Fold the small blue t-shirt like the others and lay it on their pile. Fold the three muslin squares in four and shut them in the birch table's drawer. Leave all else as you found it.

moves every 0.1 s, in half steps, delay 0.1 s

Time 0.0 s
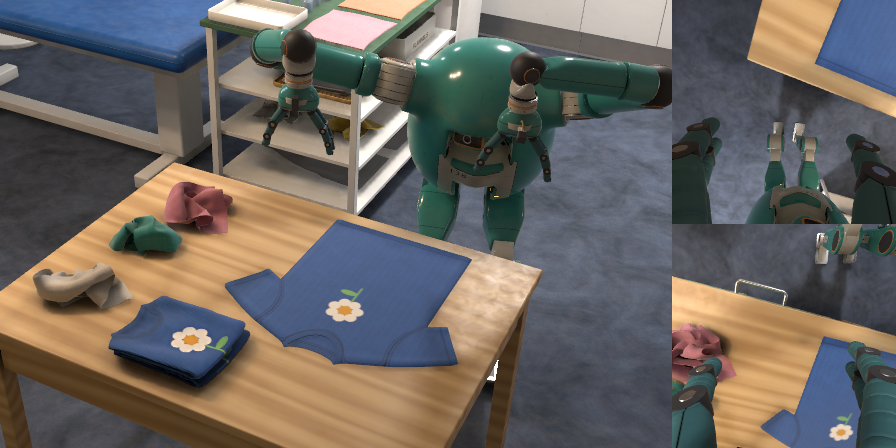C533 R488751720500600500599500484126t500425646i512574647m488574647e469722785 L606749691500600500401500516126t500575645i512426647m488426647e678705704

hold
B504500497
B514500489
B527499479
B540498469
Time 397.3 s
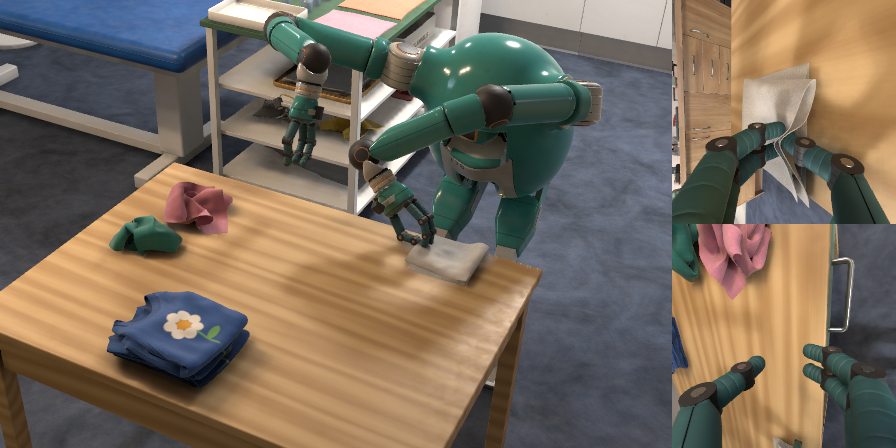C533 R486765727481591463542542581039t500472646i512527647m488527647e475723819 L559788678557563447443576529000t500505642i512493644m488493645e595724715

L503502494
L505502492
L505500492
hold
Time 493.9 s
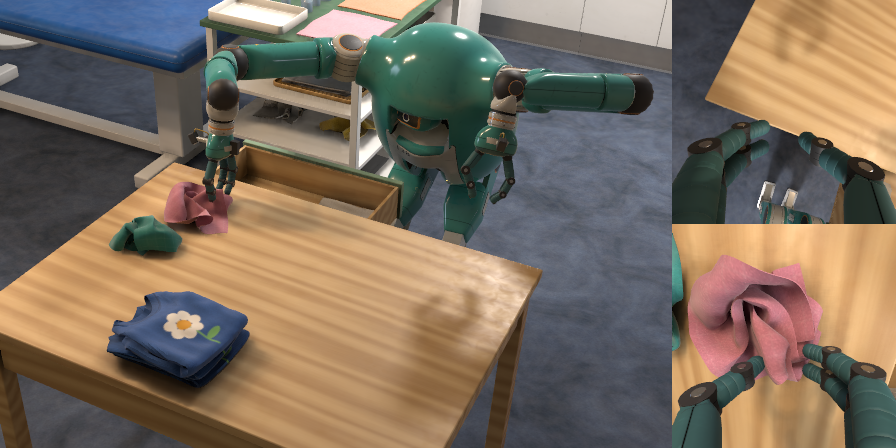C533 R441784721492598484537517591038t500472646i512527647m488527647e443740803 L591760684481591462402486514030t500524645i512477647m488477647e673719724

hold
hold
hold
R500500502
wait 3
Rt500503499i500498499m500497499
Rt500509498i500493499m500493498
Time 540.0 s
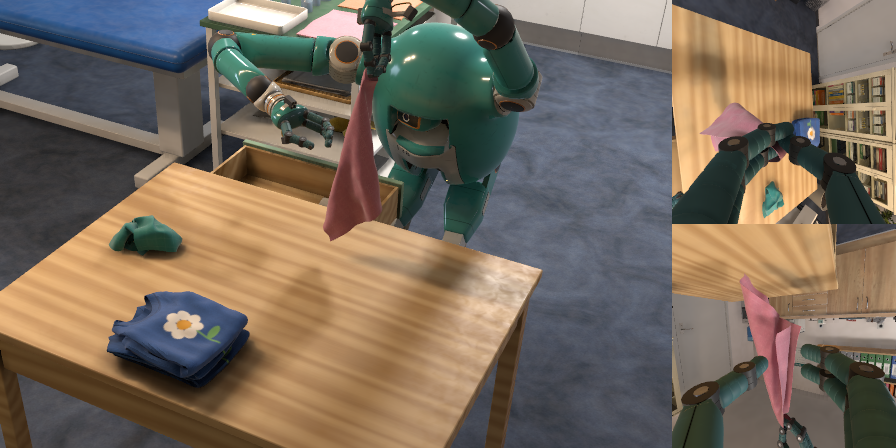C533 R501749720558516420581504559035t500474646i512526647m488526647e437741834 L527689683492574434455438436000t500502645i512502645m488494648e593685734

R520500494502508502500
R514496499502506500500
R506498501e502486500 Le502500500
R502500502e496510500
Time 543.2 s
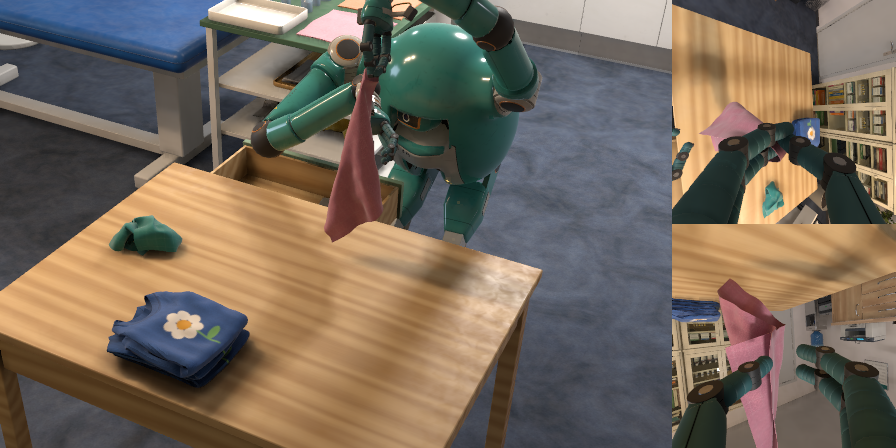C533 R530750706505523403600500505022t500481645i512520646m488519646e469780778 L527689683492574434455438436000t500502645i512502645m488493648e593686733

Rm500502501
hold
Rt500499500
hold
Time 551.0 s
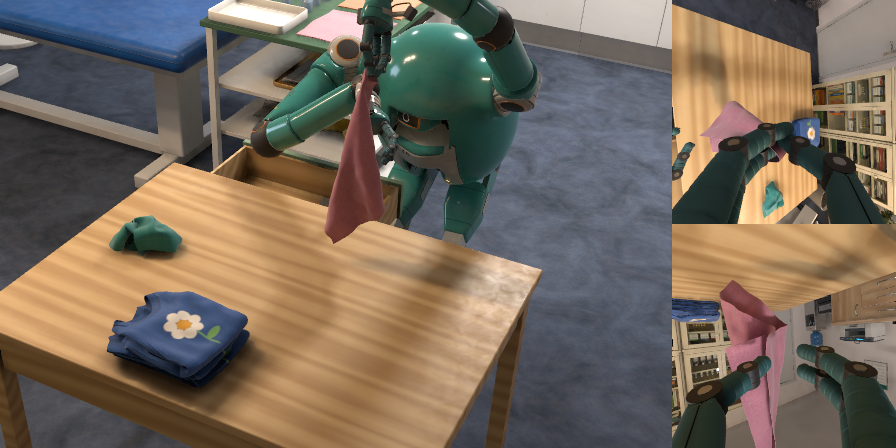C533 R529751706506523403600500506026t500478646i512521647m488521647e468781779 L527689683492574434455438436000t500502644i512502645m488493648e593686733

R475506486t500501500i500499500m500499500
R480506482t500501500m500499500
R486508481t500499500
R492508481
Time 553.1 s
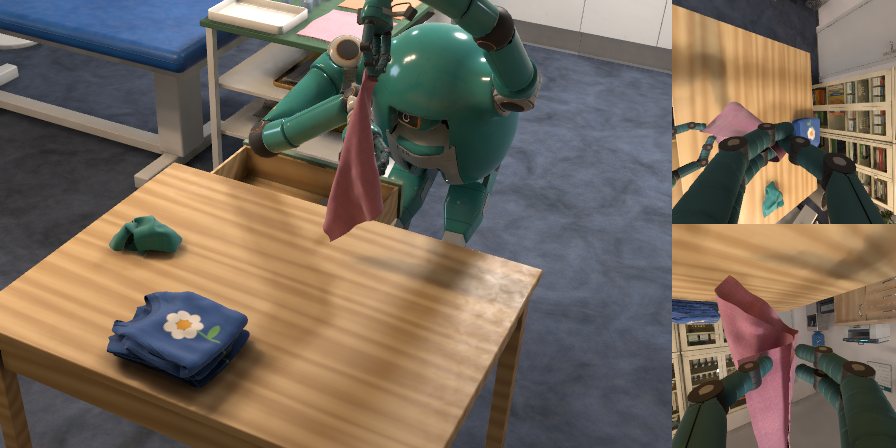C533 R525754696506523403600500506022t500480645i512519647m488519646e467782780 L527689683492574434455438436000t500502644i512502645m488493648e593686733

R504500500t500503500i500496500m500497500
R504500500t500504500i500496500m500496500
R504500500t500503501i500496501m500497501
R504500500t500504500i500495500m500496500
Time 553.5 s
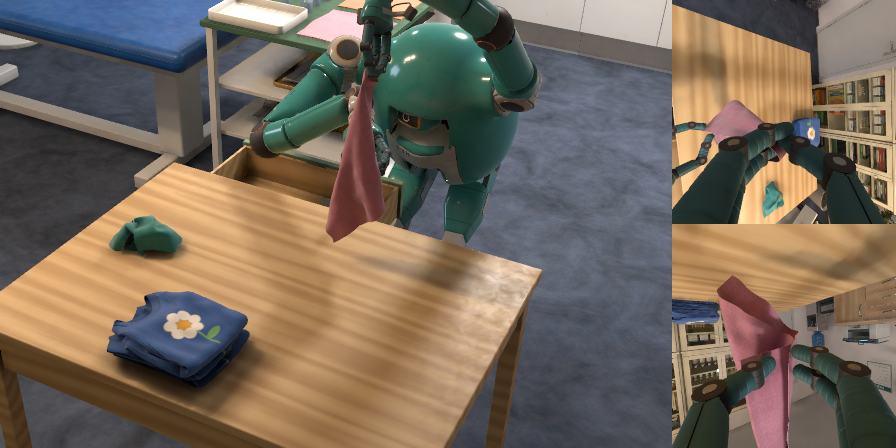C533 R526754696506523403600500506014t500484645i512514647m488515646e468782779 L527689683492574434455438436000t500502644i512502645m488493648e593686733

R504500502t500504500i500495500m500495500
R504500502t500505500i500494500m500495500
Rt500504500i500495500m500495500
Rt500504500i500494500m500495500
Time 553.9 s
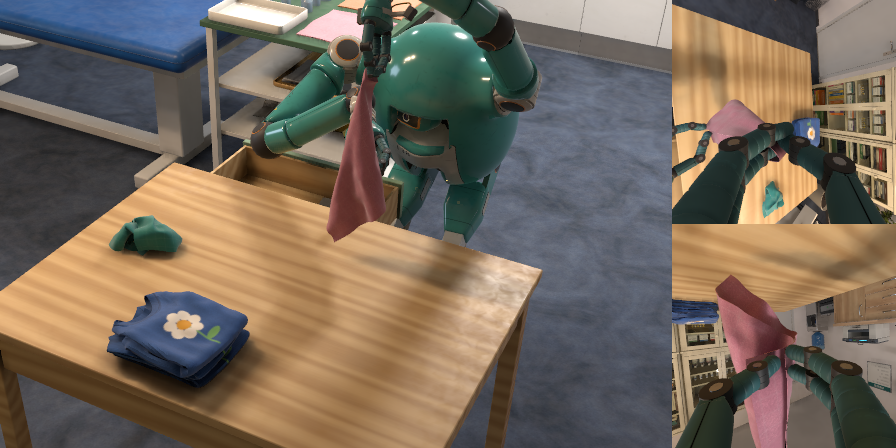C533 R527754696506523403600500506004t500489645i512509647m488511647e468782779 L527689683492574434455438436000t500502644i512502645m488493648e593686733

Rt500505500i500494500m500495500
Ri500494500m500495500
Rt500505500m500495500
Rt500505500i500496499m500495500
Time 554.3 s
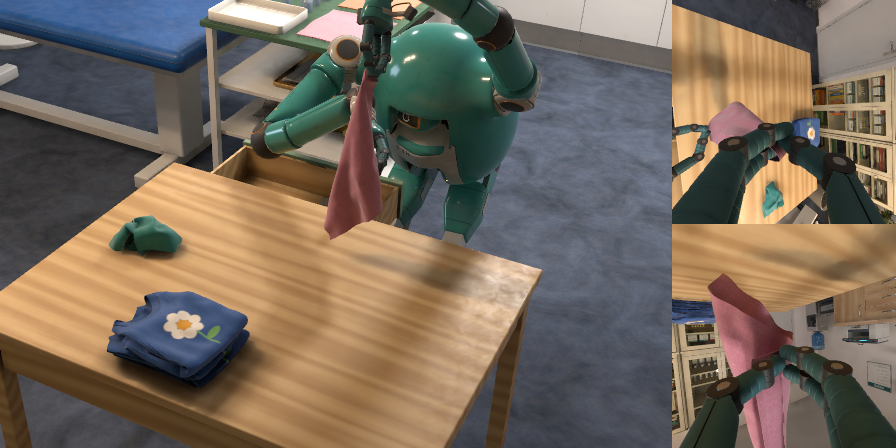C533 R527754696506523403600500506000t500493646i512503647m488505647e468782779 L527689683492574434455438436000t500502644i512502645m488493648e593686733

Rt500506500i500497499m500495500
Rt500507497i500493497m500494498
Rt500513493i500488495m500489495
Rt500517490i500485492m500486492
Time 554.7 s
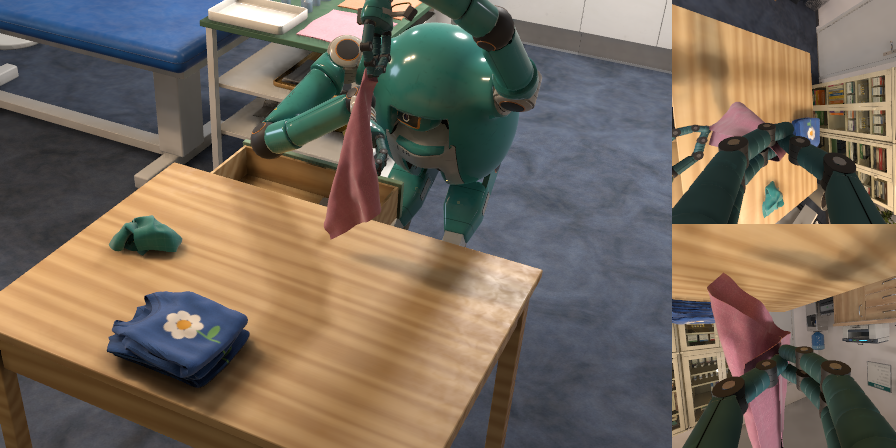C533 R527754696506523403600500506000t500496646i512502648m488503647e468782779 L527689683492574434455438436000t500502644i512502645m488493648e593686733

Rt500516491i500486493m500487493
hold
hold
hold
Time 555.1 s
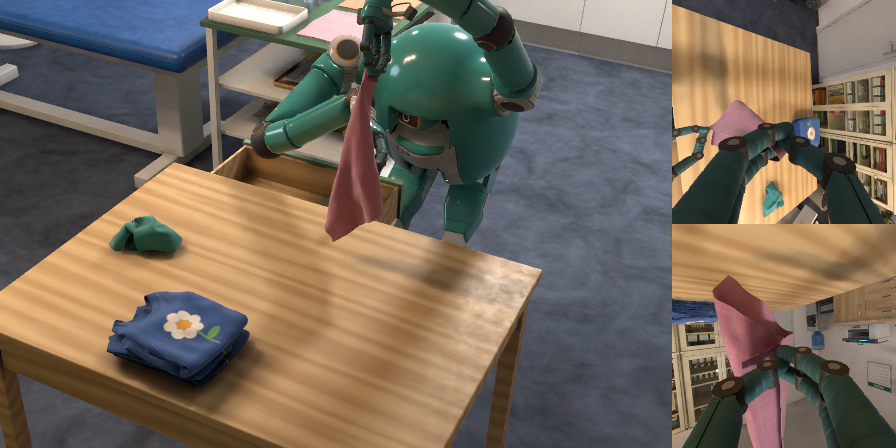C533 R527754696506523403600500506000t500497645i512501647m488501647e468782779 L527689683492574434455438436000t500502644i512502645m488493648e593686733

hold
hold
hold
hold
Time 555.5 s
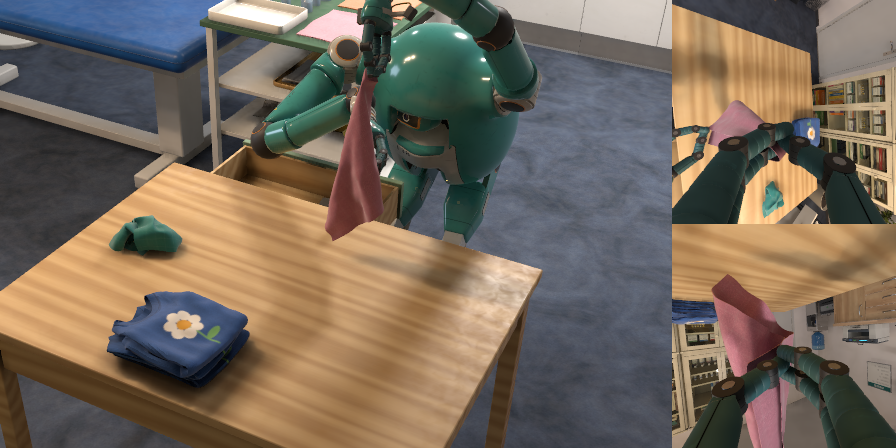C533 R527754696506523403600500506000t500497645i512501647m488501647e468782779 L527689683492574434455438436000t500502644i512502645m488493648e593686733

hold
hold
hold
hold
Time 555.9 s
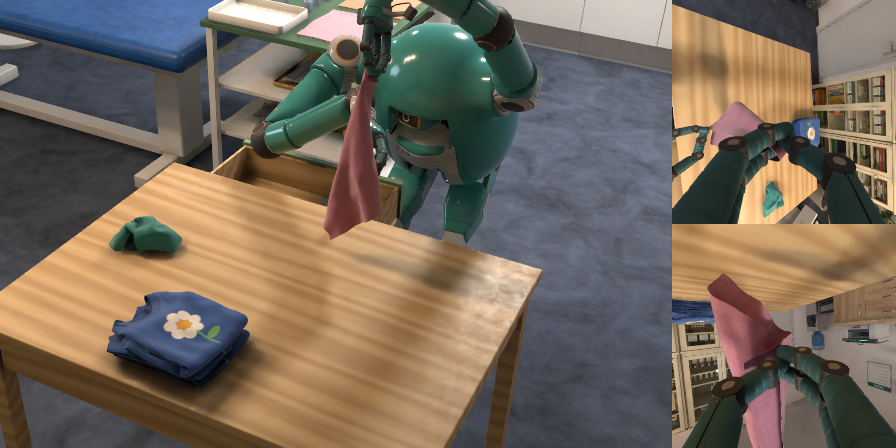C533 R527754696506523403600500506000t500497645i512501647m488501647e468782779 L527689683492574434455438436000t500502644i512502645m488493648e593686733

hold
hold
R500498502
R501498506t500514492
R499498512t500509495i500493496m500493496
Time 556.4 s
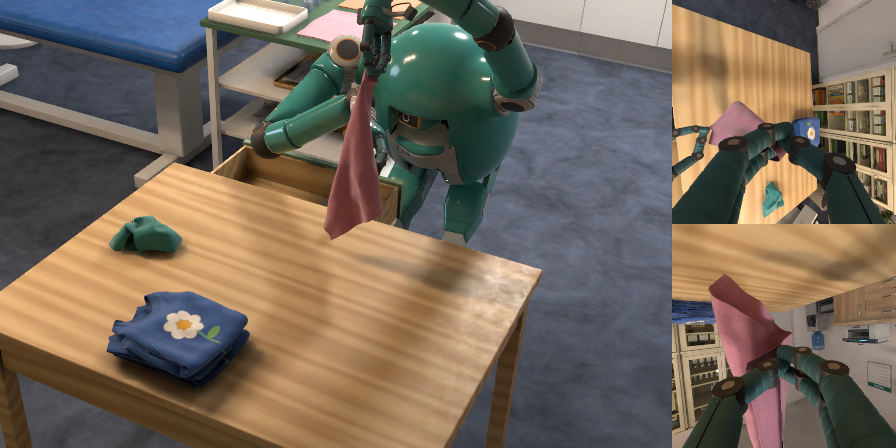C533 R527754696506523403600500506000t500497645i512501647m488501647e468782779 L527689683492574434455438436000t500502644i512502645m488493648e593686733

R497498514t500502498i500499498m500499498
R499496516t500489500i500512499m500512500
R499496516t500496500i500505499m500504500
R499496516t500489501i500511501m500511501
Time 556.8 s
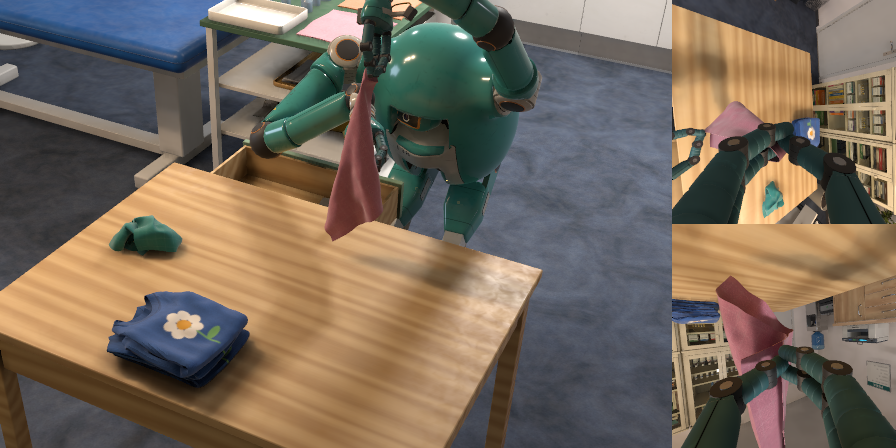C533 R527753699506523403600500506000t500492645i512506646m488506646e468782780 L527689683492574434455438436000t500502644i512502645m488493648e593686733

R499496514t500495501i500505501m500505501
R499498512t500491500i500509500m500509500
R499498508t500494500i500506500
hold
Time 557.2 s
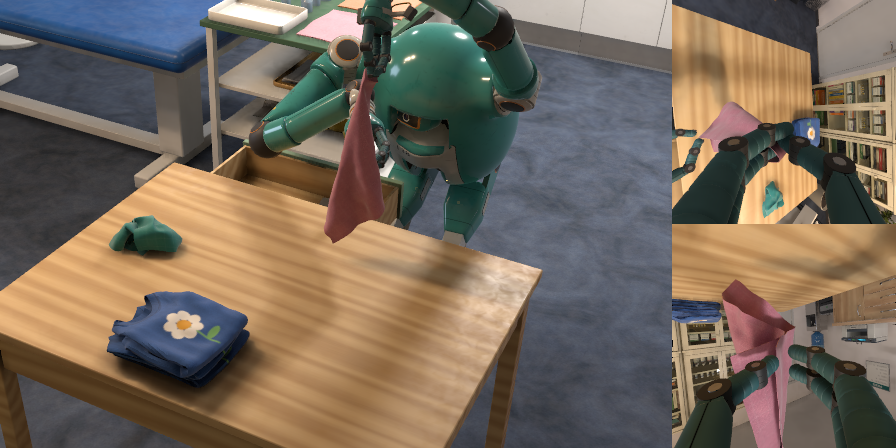C533 R526752702506523403600500506014t500484645i512515646m488515647e467782780 L527689683492574434455438436000t500502644i512502645m488493648e593686733

R500500502
hold
R500500500
hold
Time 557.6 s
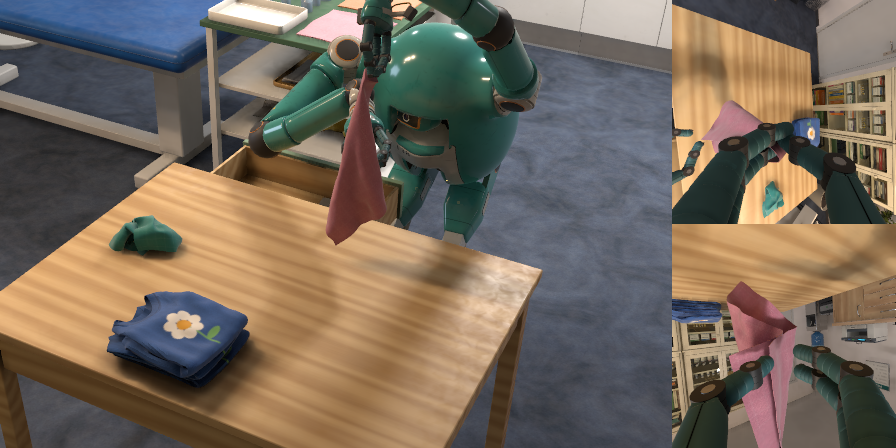C533 R526752703506523403600500506020t500481645i512518647m488518647e467782780 L527689683492574434455438436000t500502644i512502645m488493648e593686733

hold
hold
hold
hold
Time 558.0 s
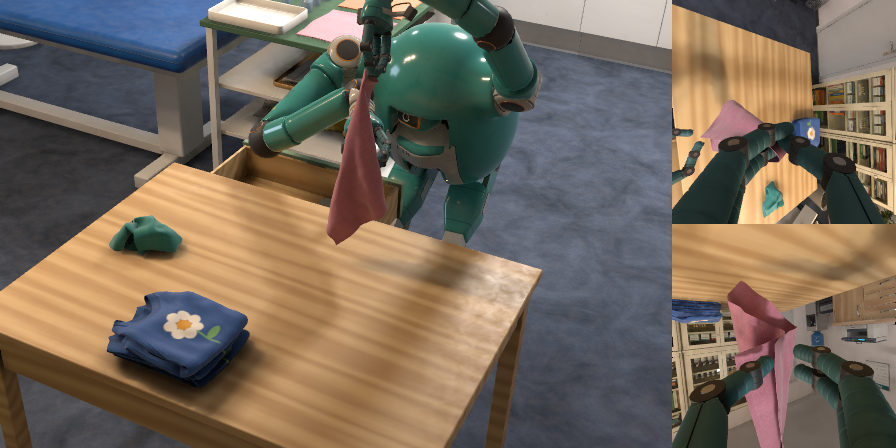C533 R526752703506523403600500506020t500481645i512518647m488518647e467782780 L527689683492574434455438436000t500502644i512502645m488493648e593686733

hold
hold
hold
hold
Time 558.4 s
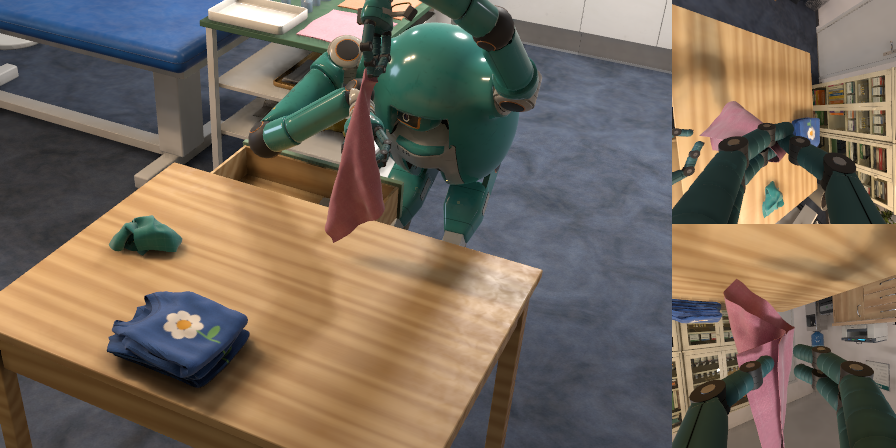C533 R526752703506523403600500506020t500481645i512518647m488518647e467782780 L527689683492574434455438436000t500502644i512502645m488493648e593686733

hold
hold
hold
hold
hold
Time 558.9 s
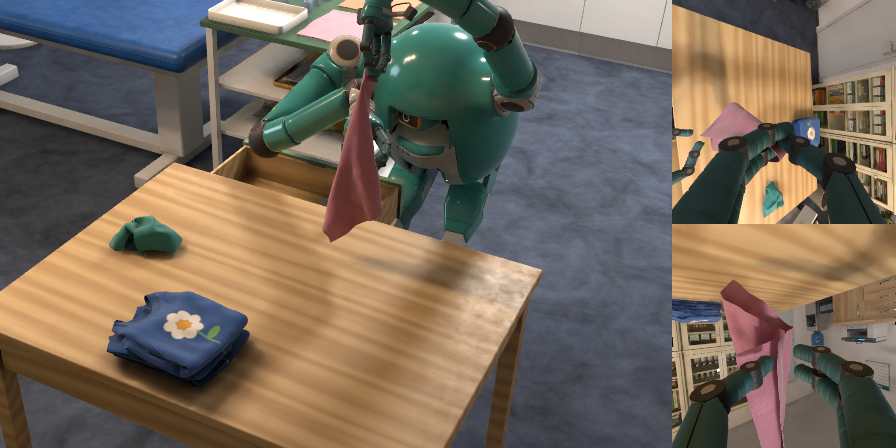C533 R526752703506523403600500506020t500481645i512518647m488518647e467782780 L527689683492574434455438436000t500502644i512502645m488493648e593686733

hold
hold
hold
hold
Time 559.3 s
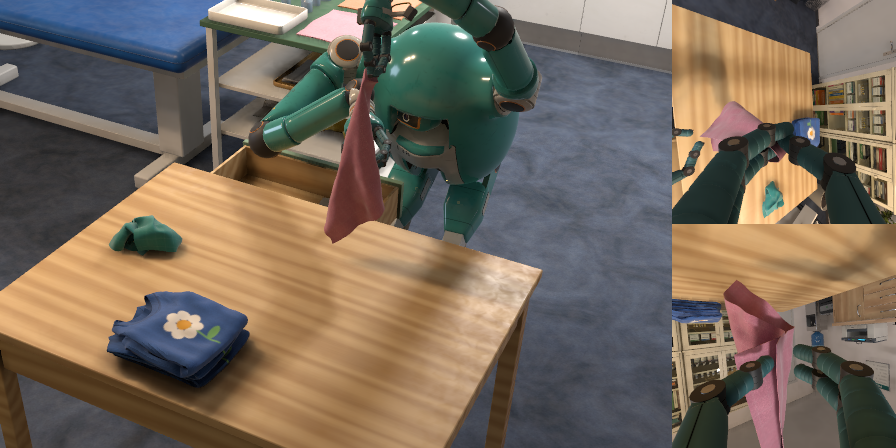C533 R526752703506523403600500506020t500481645i512518647m488518647e467782780 L527689683492574434455438436000t500502644i512502645m488493648e593686733

hold
hold
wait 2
R500500496
R501502494e498492498
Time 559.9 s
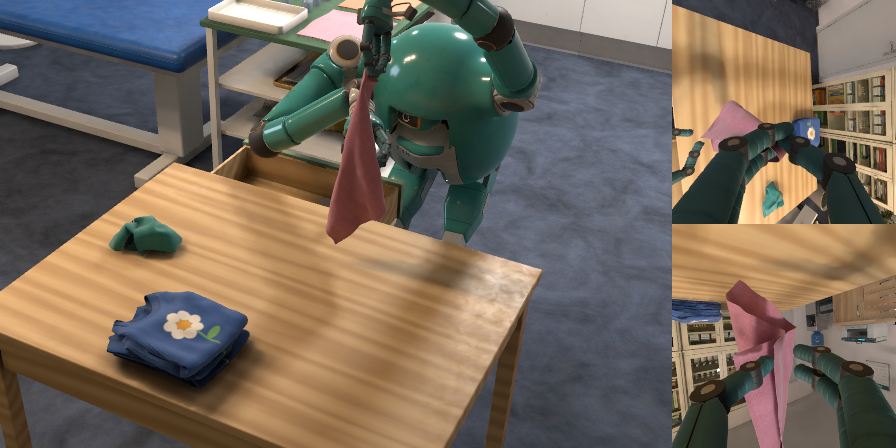C533 R526752703506523403600500506020t500481645i512518647m488518647e467782780 L527689683492574434455438436000t500502644i512502645m488493648e593686733

R501502490e500496498
R501502486e504498496
R501504484
R501504484
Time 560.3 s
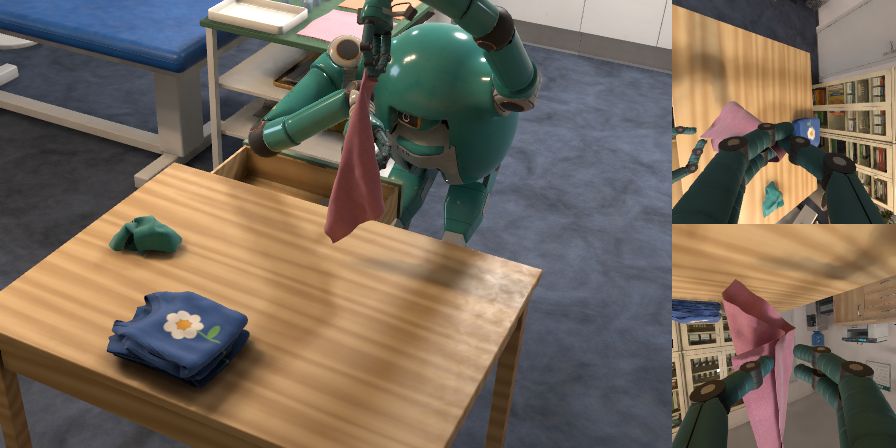C533 R526753700506523403600500506020t500481645i512518647m488518647e467781780 L527689683492574434455438436000t500502644i512502645m488493648e593686733

R501504486
R501502486
R501502484
R501504486
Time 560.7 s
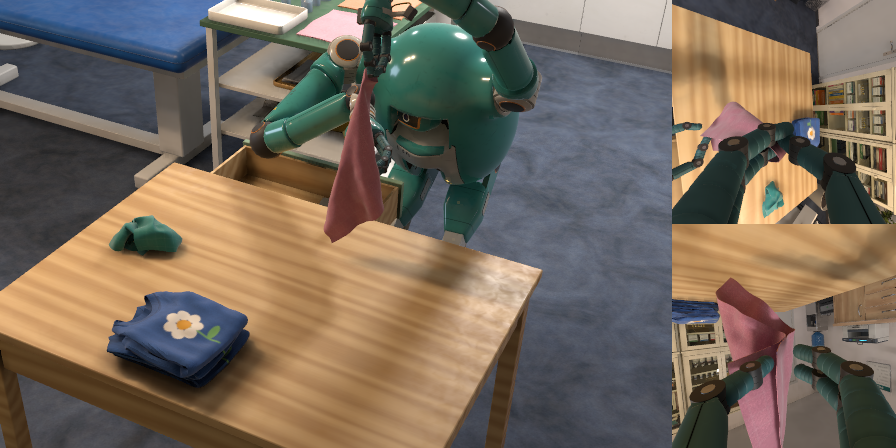C533 R527753697506523403600500506020t500481645i512518647m488518647e468782779 L527689683492574434455438436000t500502644i512502645m488493648e593686733

R501504488
R499502492
R500500496
hold
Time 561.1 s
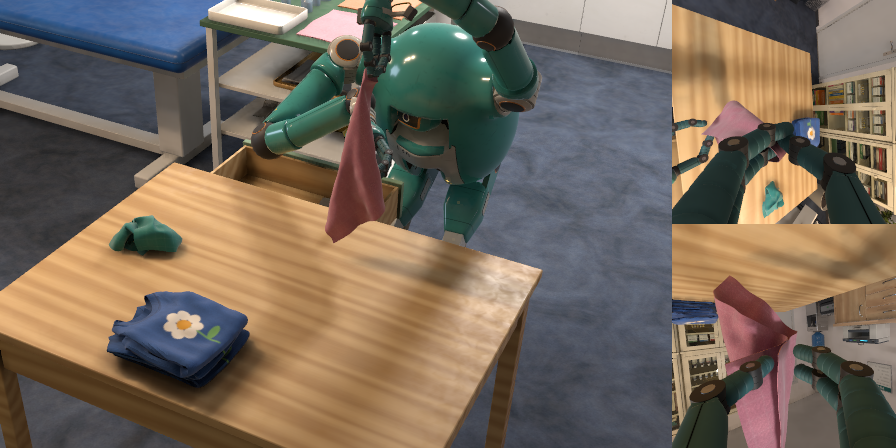C533 R527754694506523403600500506020t500481645i512518647m488518647e469782779 L527689683492574434455438436000t500502644i512502645m488493648e593686733

hold
hold
hold
hold
hold
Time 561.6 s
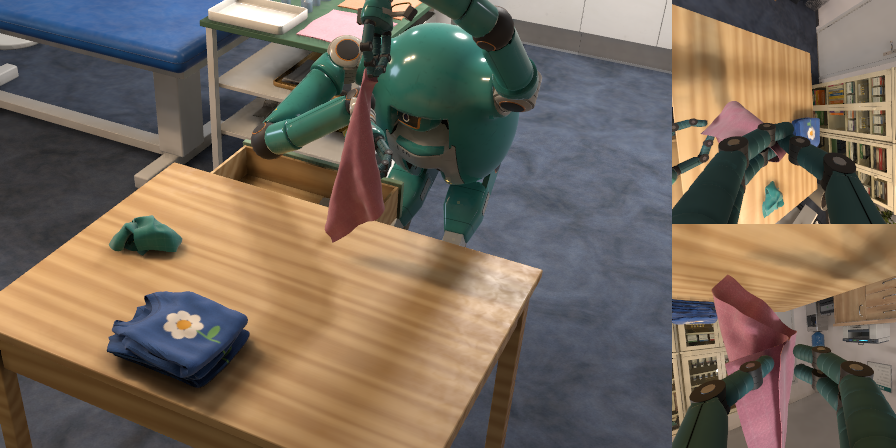C533 R527754694506523403600500506020t500481645i512518647m488518647e469782779 L527689683492574434455438436000t500502644i512502645m488493648e593686733

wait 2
Rt500502500i500499500m500499500
Rt500507498i500495499m500495499
Rt500502499i500498499m500498499
Rt500507497i500494498m500494498
Rt500500501i500499501m500499501
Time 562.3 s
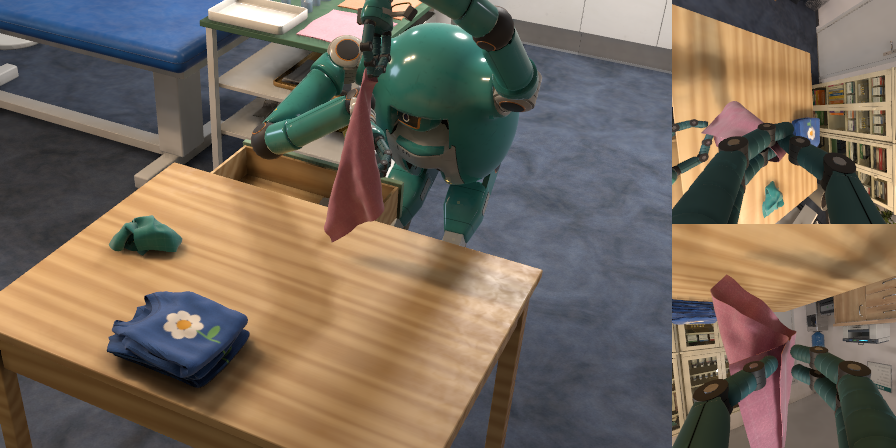C533 R527754694506523403600500506011t500486644i512514646m488514645e469782779 L527689683492574434455438436000t500502644i512502645m488493648e593686733

Rt500502500i500498500m500499500
Rt500506498i500495498m500495498
Rt500499501i500499500m500500501
Rt500503499i500497499m500497499
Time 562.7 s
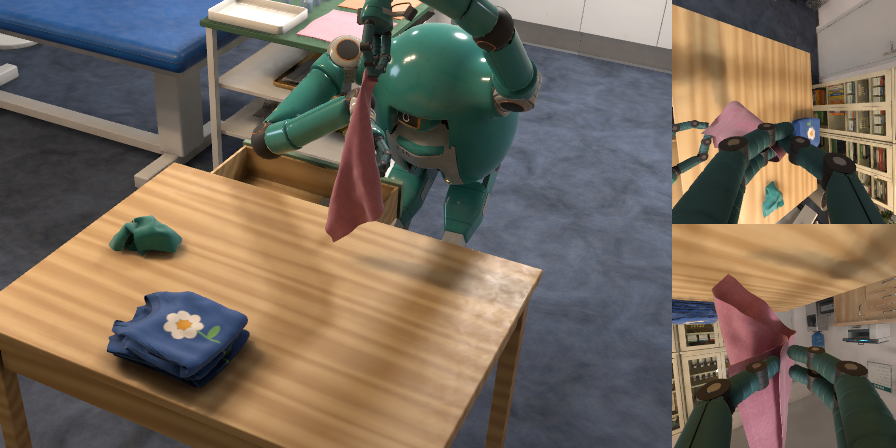C533 R527754694506523403600500506004t500490643i512510645m488511645e469782779 L527689683492574434455438436000t500502644i512502645m488493648e593686733

Rt500498503i500501502m500501502
Rt500502500i500499500m500498500
Rt500498501i500501501m500500501
Rt500503499i500498499m500498499
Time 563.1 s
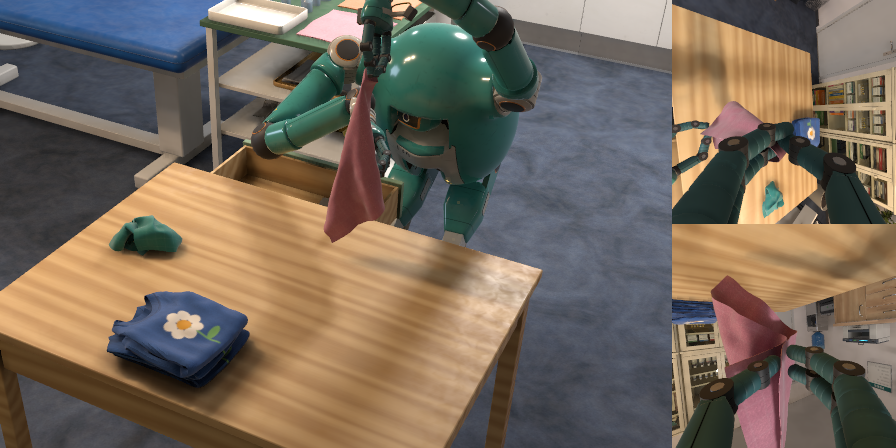C533 R527754694506523403600500506004t500489645i512511646m488511646e469782779 L527689683492574434455438436000t500502644i512502645m488493648e593686733

Rt500502501i500498501m500498501
Rt500503501i500497501m500496501
Rt500503501i500497501
Rt500505500i500495500m500494500
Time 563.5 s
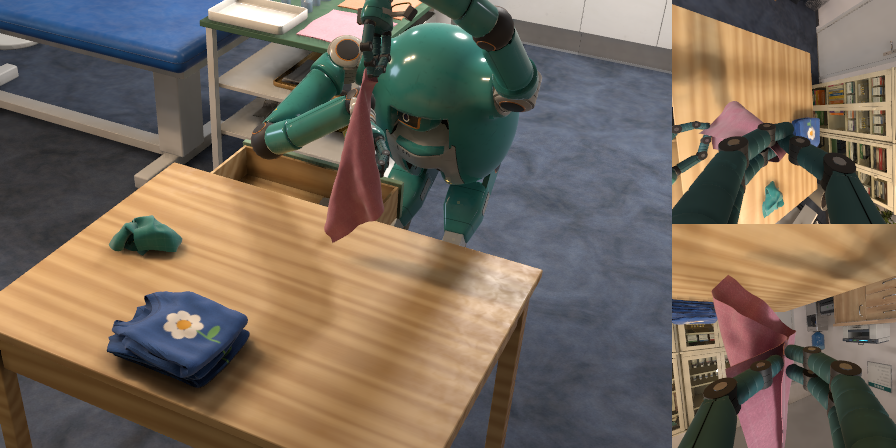C533 R527754694506523403600500506000t500492646i512508647m488508647e469782779 L527689683492574434455438436000t500502644i512502645m488493648e593686733

Rt500505500i500494500m500494500
Rt500505500i500494500m500494500
Rt500503498i500497498m500496498
Rt500511495i500492496m500490495
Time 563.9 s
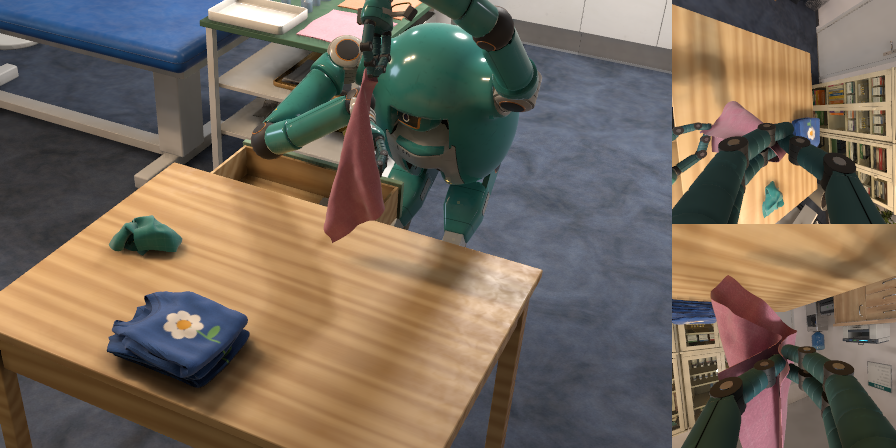C533 R527754694506523403600500506000t500493647i512505648m488506648e469782779 L527689683492574434455438436000t500502644i512502645m488493648e593686733

Rt500517492i500487494m500486493
Rt500519491i500486494m500484493
hold
Ri500487494
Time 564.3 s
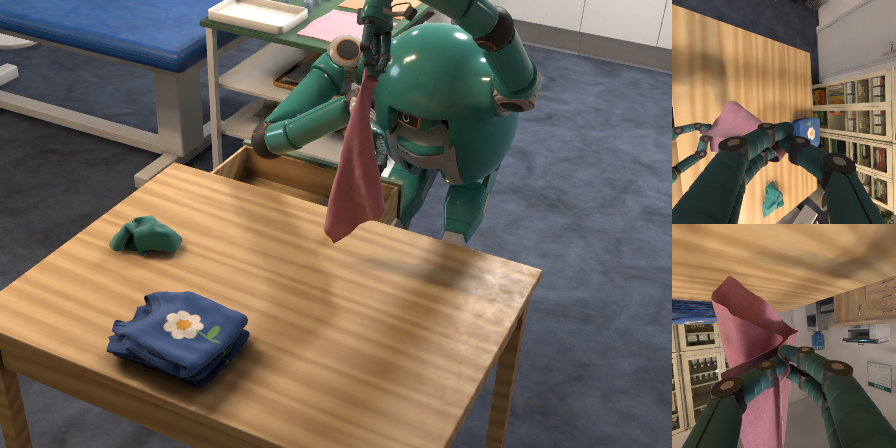C533 R527754694506523403600500506000t500495646i512503647m488505648e469782779 L527689683492574434455438436000t500502644i512502645m488493648e593686733

hold
hold
hold
hold
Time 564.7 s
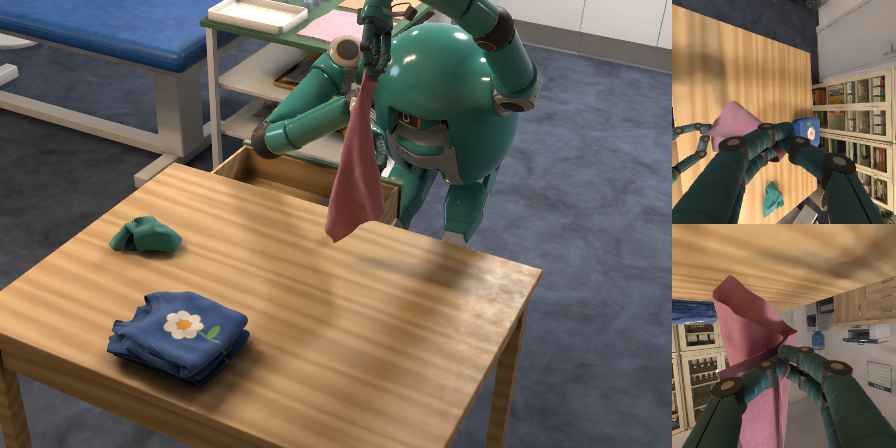C533 R527754694506523403600500506000t500495646i512503647m488505648e469782779 L527689683492574434455438436000t500502644i512502645m488493648e593686733

hold
hold
hold
hold
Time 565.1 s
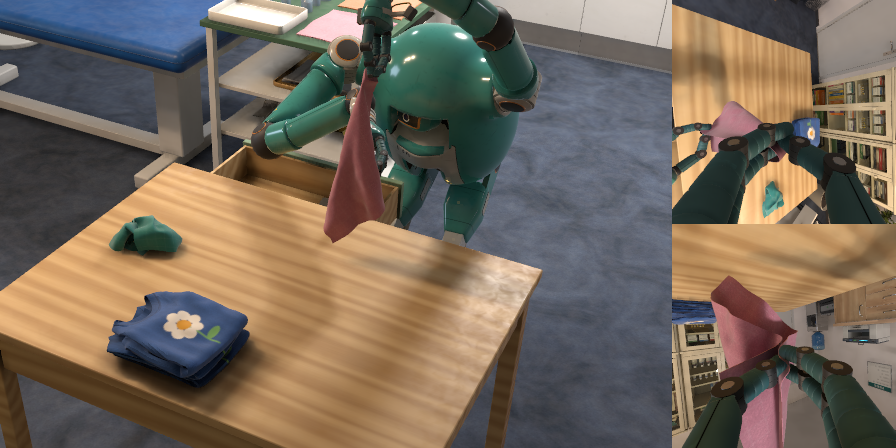C533 R527754694506523403600500506000t500495646i512503647m488505648e469782779 L527689683492574434455438436000t500502644i512502645m488493648e593686733

hold
R497496506502500504500 L502500500503498506500
R493492515505498508500 L502500500505494514500
R488486523507496509500 L504500500508490521500
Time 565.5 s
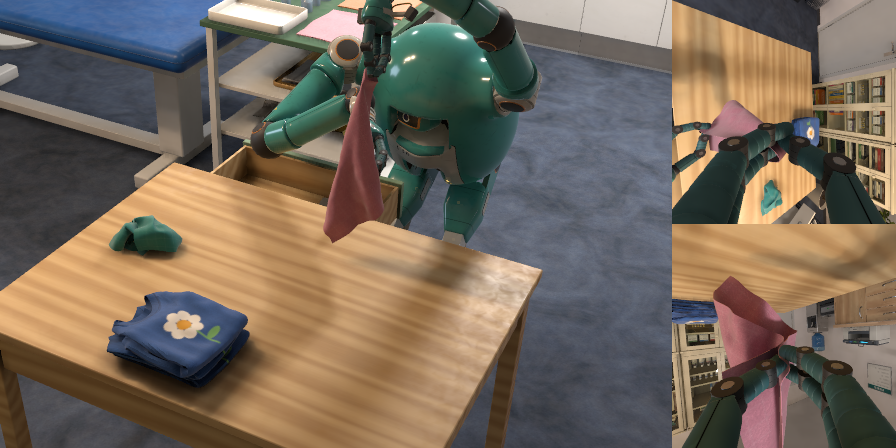C533 R526753696506525403600502506000t500495646i512503647m488505648e468780779 L527689683490575435459437434000t500502644i512502645m488493648e594686732

R482486528507496513500 L506500499510488527500
R482484530507496515500e473462508 L508500499511486529500
R482484530509496515500 L508500499511486529500
R482484526509496515500 L506502499511486529500
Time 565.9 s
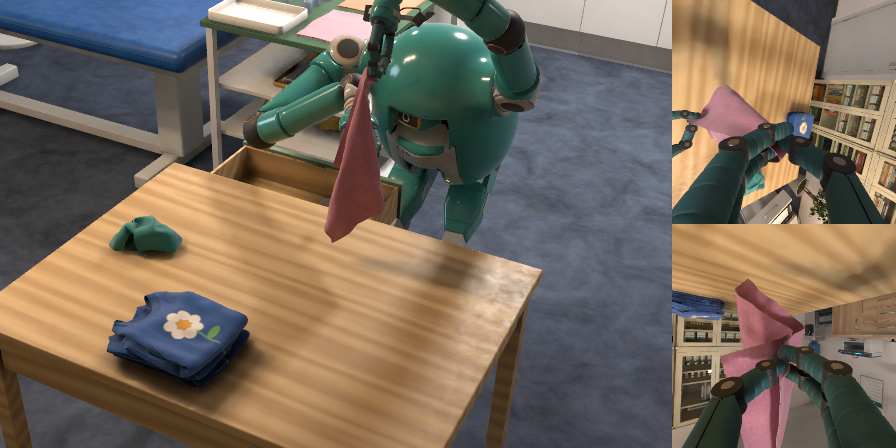C533 R522750702505531405599512510000t500495646i512503647m488505648e462773780 L528689683480576439480435426000t500502644i512502645m488493648e601686729

R482484524509496515500 L506502499511486529500e535502485
R482484522509496515500 L508500499511486529500
R482484520509496515500 L508500499513486529500
R481486516509496515500 L508502499513486529500e524520474
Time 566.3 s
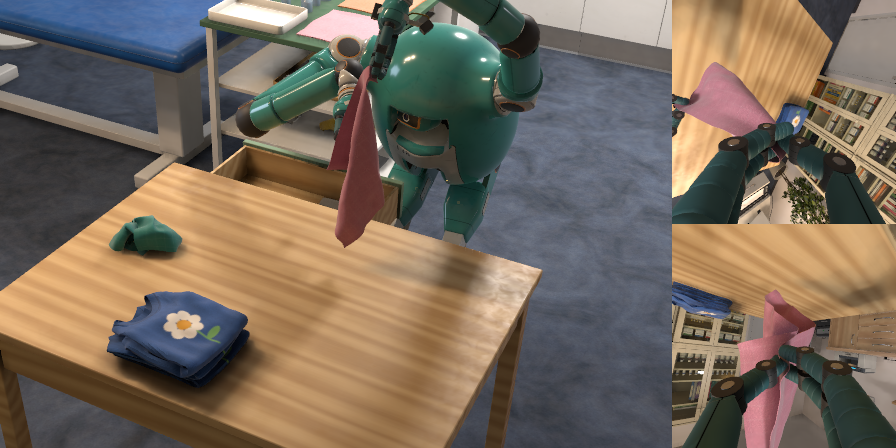C533 R518747707504538408596522514000t500495646i512503647m488505648e458766782 L529689683470576442502439420000t500502644i512502645m488493648e608687725

R481486512507496515500 L508502497512486527500e524522474
R479488510507496513500 L508502497514486525500
R479486510507496511500 L508500499518486525500
R479488508507498511500 L508502499520486524500
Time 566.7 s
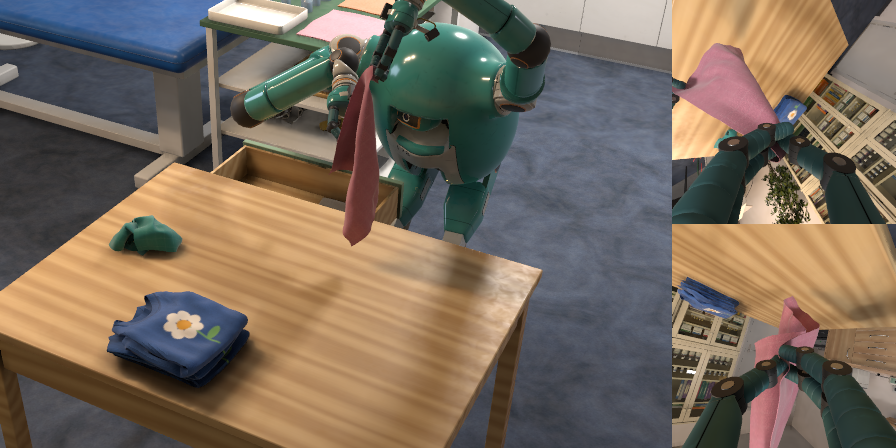C533 R515744709503543410594530518000t500495646i512503647m488505648e456762783 L530690683462575445519449416000t500502644i512502645m488493648e612690722

R478488506507498509500 L510504497520486524500
R476488504505498510500 L510506497520488524500
R476488504505496512500 L510506497520488524500
R478490504507496511500 L510506499520486524500
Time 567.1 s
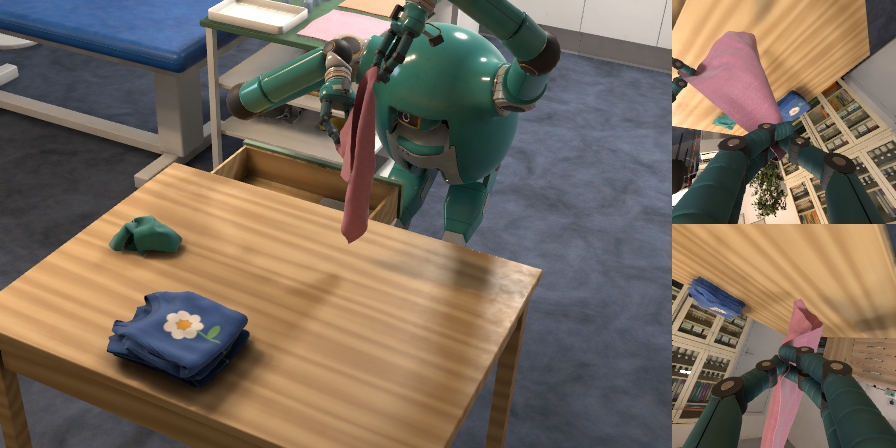C533 R509742711501547412590538522000t500495646i512503647m488505648e453757786 L532691682452574453537469413000t500502644i512502645m488494648e618694718

R480488504507498511500 L510506499520486522500
R480488502505498512500 L510506499520488522500
R480488502505496512500 L510506497520488524500
R480490500507496509500 L510508497520486524500
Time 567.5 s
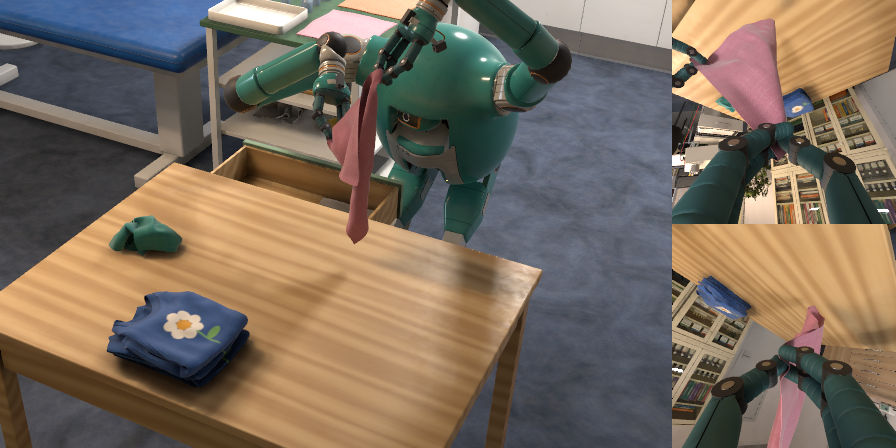C533 R505739711499551414586544526000t500495646i512503647m488505648e451753788 L534692682443571459550489414000t500502644i512502645m488494648e624698715

R482490500507498509500 L510508499520486524500
R484490499505498512500 L510508499520486524500
R486488499505498512500 L510508499522488522500
R488488499507496511500 L510508499524488520500
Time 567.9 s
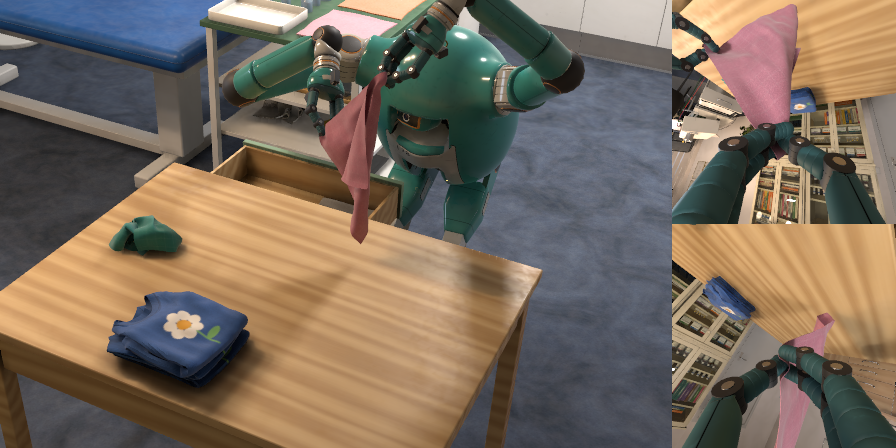C533 R501737711496555417582549529000t500495646i512503647m488505648e451749788 L536694682435567463558512420000t500502644i512502645m488494648e631702713

R490488499507496509500 L510506497524488520500
R490488499505498510500 L508506497525488516500
R490488499505498510500 L508506497529488514500
R490488499505498510500 L508506499529488514500
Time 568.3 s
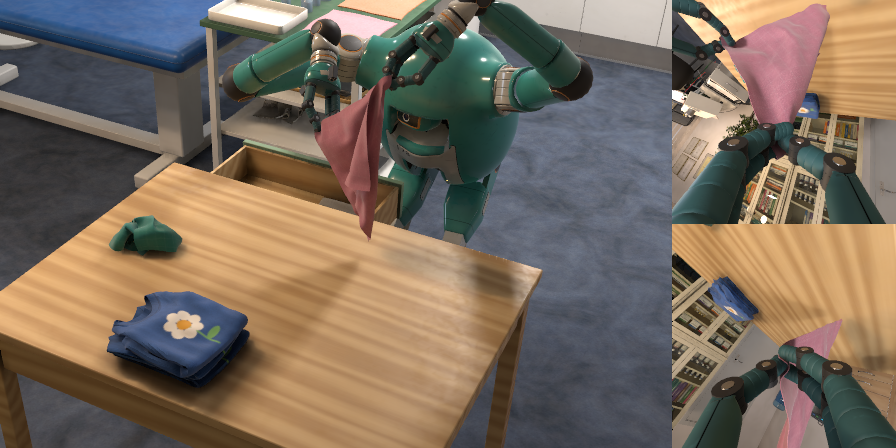C533 R499735711494558419578553533000t500495646i512503647m488505648e451746788 L538695682431565468562531428000t500502644i512502645m488494648e634705712

R490490499505498508500 L510506497529488514500
R490488499505498508500 L508506499529490512500
R492488499505498510500 L508506499529490512500
R492488499505498510500 L508506497529490514500
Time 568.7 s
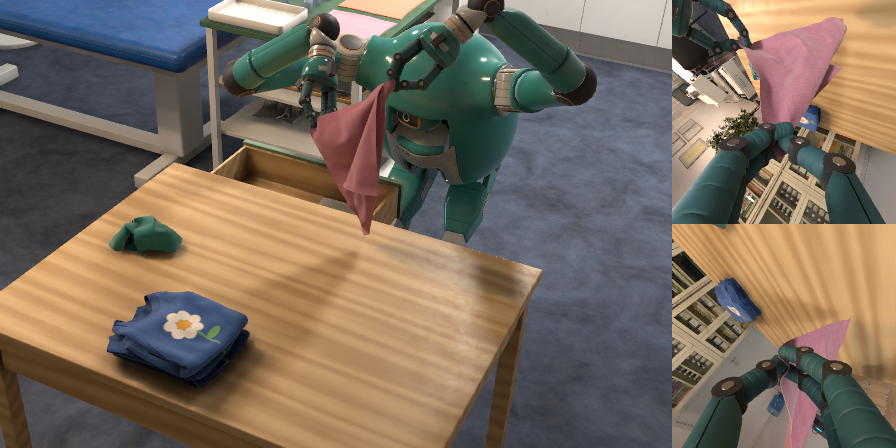C533 R497732711492561421573557536000t500495646i512502647m488505648e451742787 L540696682426563477563554445000t500502644i512501645m488494648e637708711

R492488497505496510500 L510506497529488514500
R492488497505498510500 L508508497529488514500e520508500
R492486499505498508500 L506506499529490514500
R494486499505498508500 L510508499529490512500
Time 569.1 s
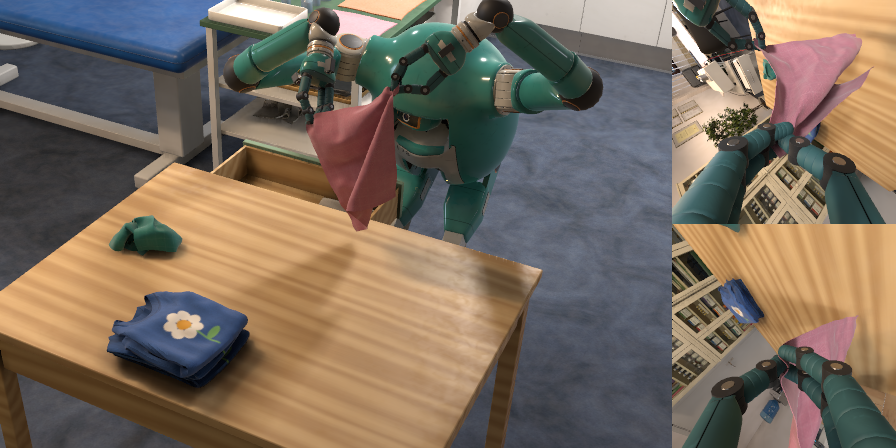C533 R495730711489563423569561539000t500495646i512502647m488505648e452740787 L541697681422560483561569462000t500502644i512501645m488494648e640710710

R494486499505498510500 L510510499529490512500e522508502
R496486498505498510500 L508510497529488514500
R496486498505498510500 L508508499529488514500
R496486498505496510500e502476500 L510510499531490511500
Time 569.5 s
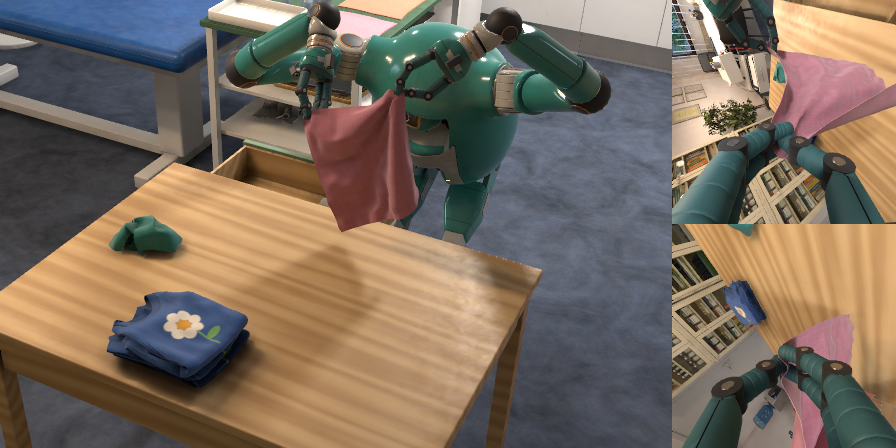C533 R494726710486565425564564543000t500496646i512502647m488505648e454735785 L543699681417554490555582486000t500501644i512501645m488495648e646713711

R498486498505496508500e501474506 L510510499529490514500
R498486498505498508500e503470506 L510510499529488514500
R500484500505498510500e504470504 L510510499529490512500
R500482500505498512500e508468501 L510510497531492509500
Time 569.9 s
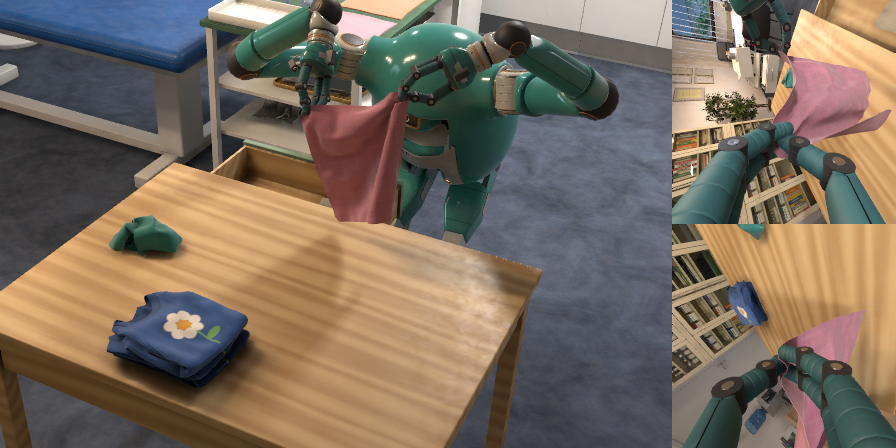C533 R493724710484566427560565547000t500495646i512502647m488505648e454730786 L545701681413549494548587506000t500501644i512501645m488495648e650715711

R502484500507496513500e510464501 L510512497533496507500
R502484500509496515500e512466499 L512514497535498505500m500516492
R502480500507496515500e514466497 L512514499535498505500e517496509
R504482500509496515500e516468497 L512520499533498505500e521488514
